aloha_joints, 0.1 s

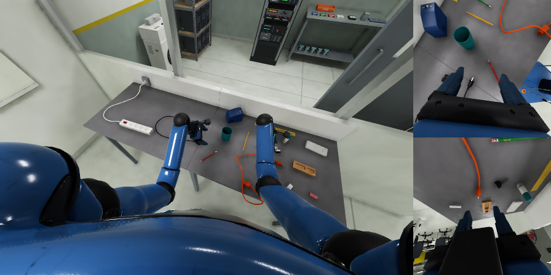R joints -3 25 78 -34 -106 -84, 572 -311 172, -6 -53 -84, 98 -20 6, 51. L joints -3 11 108 24 -99 108, 542 101 211, 27 -42 -86, -96 -17 -22, 80. Torso joints 831. Base. Camera 99 12 884, 54 10 -83, 17 -98 0
[-0.053, 0.189, 1.877, 0.422, -1.721, 1.887, 0.85, -0.048, 0.443, 1.361, -0.586, -1.853, -1.459, 0.54, 0.831, 0.000, 0.000, 0.000]

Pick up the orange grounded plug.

[-0.110, 0.296, 1.751, 0.495, -1.760, 1.788, 0.85, -0.013, 0.549, 1.120, -0.667, -1.891, -1.309, 0.54, 0.831, 0.000, 0.000, 0.000]
